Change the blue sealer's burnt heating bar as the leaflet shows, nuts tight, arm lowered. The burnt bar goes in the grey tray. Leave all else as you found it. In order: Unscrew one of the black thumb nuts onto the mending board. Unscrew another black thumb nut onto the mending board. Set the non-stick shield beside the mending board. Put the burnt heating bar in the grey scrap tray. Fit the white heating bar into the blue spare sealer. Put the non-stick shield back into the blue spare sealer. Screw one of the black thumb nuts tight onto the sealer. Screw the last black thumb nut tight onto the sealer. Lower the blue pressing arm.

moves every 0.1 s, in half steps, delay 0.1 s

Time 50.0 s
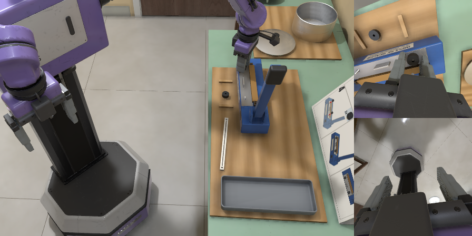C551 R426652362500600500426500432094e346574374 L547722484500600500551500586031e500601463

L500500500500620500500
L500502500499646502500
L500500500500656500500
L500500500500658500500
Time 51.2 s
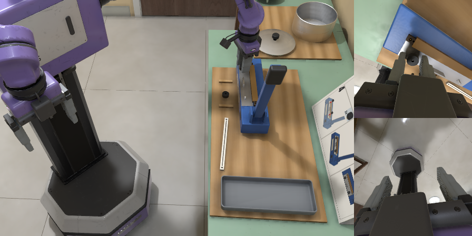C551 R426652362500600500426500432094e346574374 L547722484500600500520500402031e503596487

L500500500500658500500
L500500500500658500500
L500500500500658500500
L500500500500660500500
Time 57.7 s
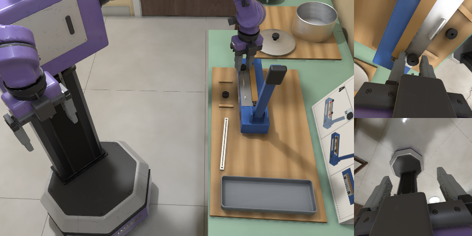C551 R426652362500600500426500432094e346573374 L547722484500600500405500468031e503598501

L500500500501650498469
L500500500501608498500
L500500500500562500500
hold
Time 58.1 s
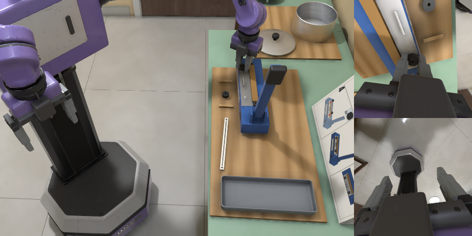C551 R426652362500600500426500432094e346573374 L547722484500600500415500552022e502602511

L500500500500498500500
L500500500500452500500
L500500500500402500500
L500500500500364500500e504476440
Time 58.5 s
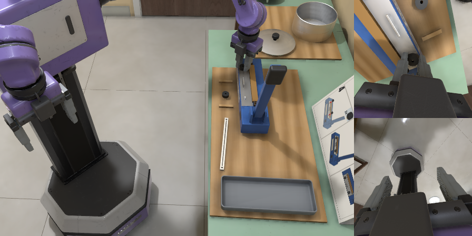C551 R426652362500600500426500432094e346573374 L547722484500600500421500561022e503602512

L500500500500348500500
L500500500500342500500
L500500500502342501500
L500500500502342501500
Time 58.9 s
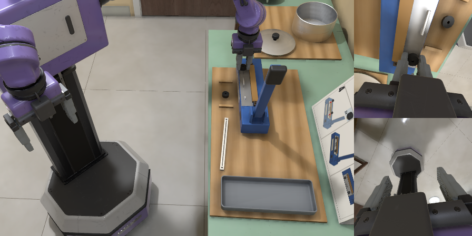C551 R426652362500600500426500432094e346573374 L547722484500600499400500498022e503598502

L500500500502342501500
L500500500502340501500
L500500500502340501500
L500500500500340500500
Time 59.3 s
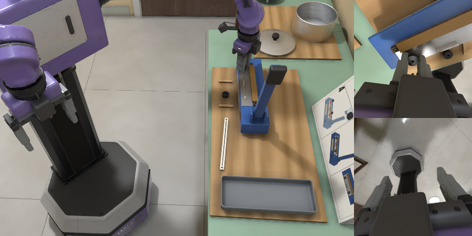C551 R426652362500600500426500432094e346573374 L547722484500600500448500415022e503596490

L500500500500342500500
L500500500500342500500
L500500500500342500500
L500500500500342500500
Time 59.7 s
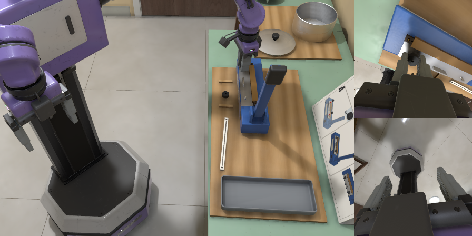C551 R426652362500600500426500432094e346573374 L547722484500600500534500406022e502596480

L500500500502342501500
L500500500502340501500
L500500500500340500500
L500500500500340500500
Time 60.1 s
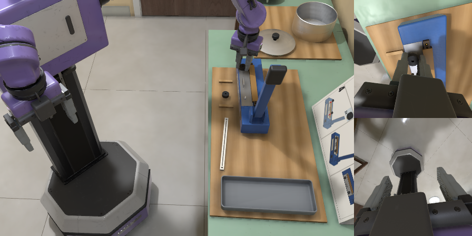C551 R426652362500600500426500432094e346573374 L547722484500600500594500467022e501598470

L500500500500342500500
L500500500500342500500
L500500500500350500500
L500500500500390500500
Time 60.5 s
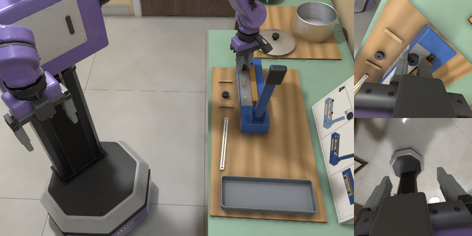C551 R426652362500600500426500432094e346573374 L547722484500600500585500553022e500601462

L500500500499438502500
hold
hold
hold
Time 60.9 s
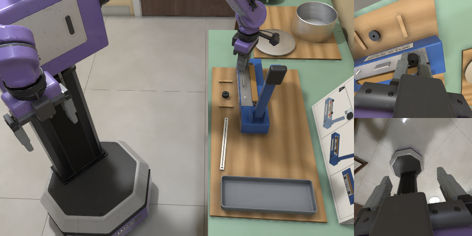C551 R426652362500600500426500432094e346573374 L547722484500600500552500585022e499603459

hold
L500500500500500500510
L500500500500500500509
hold
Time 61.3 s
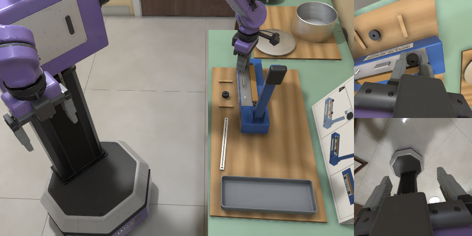C551 R426652362500600500426500432094e346573374 L547722484500600500551500586032e499603459

hold
L498500499500526500500
L498500499500574500500
L500500500500618500500
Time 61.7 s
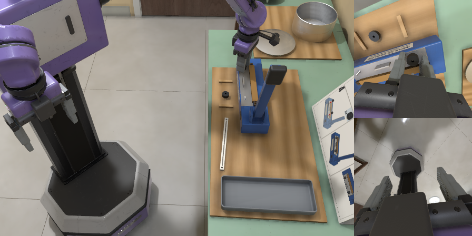C551 R426652362500600500426500432094e346573374 L547722484500600500556500583031e499603459

L500500500500646500500
L500500500500654500500e507484541
L500500500500658500500
L500500500500660500500
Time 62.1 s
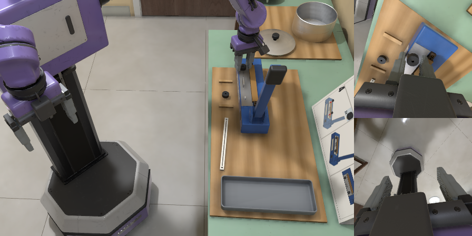C551 R426652362500600500426500432094e346573374 L547722484500600500598500519031e501600465

L500500500500660500500
L500500500500660500500
L500500500500658500500
L501498498500658500500
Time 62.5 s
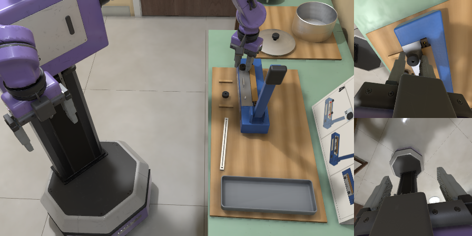C551 R426652362500600500426500432094e346573374 L547722484500600500576500435031e502598473

L501498498500658500500
L500500500500660500500
L500500500500660500500
L500500500500660500500
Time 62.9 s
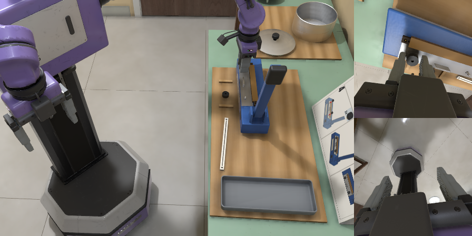C551 R426652362500600500426500432094e346573374 L547722484500600500498500400031e503596483

L500500500500658500500
L500500500500658500500
L500500500500658500500
L500500500500660500500
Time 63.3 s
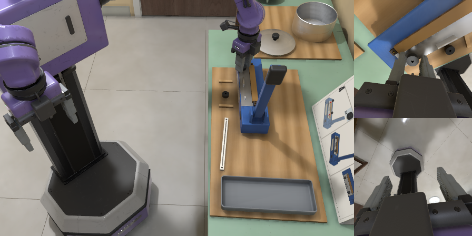C551 R426652362500600500426500432094e346573374 L547722484500600500421500439031e503596493

L500500500500658500500
L500500500500632500469
L502500501501584498500
L502500501501540498500
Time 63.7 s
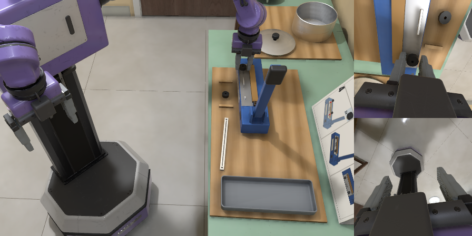C551 R426652362500600500426500432094e346573374 L547722484499600500401499510029e503599504

hold
L500500500500476500500
L500500500500426500500
L500500500500382500500
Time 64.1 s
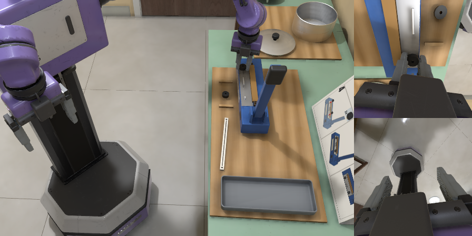C551 R426652362500600500426500432094e346573374 L547722484500600500402500521024e503599506

L500500500500354500500
L500500500501344498500
L500500500500342500500
L500500500502342501500
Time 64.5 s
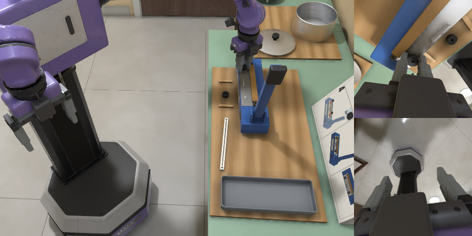C551 R426652362500600500426500432094e346573374 L547722484500600499416500445024e503597497

L500500500502342501500
L500500500502342501500
L500500500502340501500
L498500499502340501500
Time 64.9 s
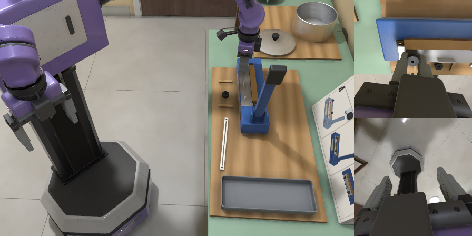C551 R426652362500600500426500432094e346573374 L547722484500600500478500402024e503596486

L498500499502340501500
L498500499502342501500
L498500499502342501500
L498500499502342501500
